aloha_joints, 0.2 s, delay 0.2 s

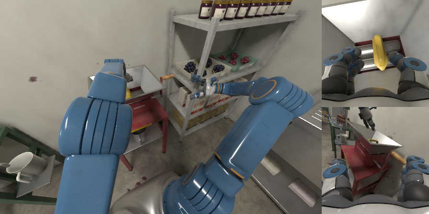R joints 71 29 20 86 59 89 -55, 432 -449 985, 62 78 -7, 76 -58 31, 115, tips 0 -72 116, 15 70 117, -15 70 117. L joints -61 57 -57 72 20 32 97, 649 -80 1007, 71 -8 -70, -12 -99 -1, 51, tips 0 37 116, 16 -36 117, -15 -35 117. Torso joints 25. Camera 52 -37 1360, 62 -32 -72, -46 -89 0
[-1.064, 0.988, -0.988, 1.256, 0.352, 0.563, 1.693, 0.44, 0.000, 0.037, 0.116, 0.016, -0.036, 0.117, -0.015, -0.035, 0.117, 1.233, 0.499, 0.354, 1.494, 1.028, 1.557, -0.953, 1.00, 0.000, -0.072, 0.116, 0.015, 0.070, 0.117, -0.015, 0.070, 0.117, 0.025]

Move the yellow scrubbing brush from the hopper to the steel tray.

[-1.079, 1.130, -1.073, 1.147, 0.368, 0.617, 1.885, 0.44, 0.000, 0.037, 0.116, 0.016, -0.036, 0.117, -0.015, -0.036, 0.117, 1.233, 0.498, 0.354, 1.495, 1.028, 1.557, -0.954, 1.00, 0.000, -0.072, 0.116, 0.015, 0.070, 0.117, -0.015, 0.070, 0.117, 0.025]
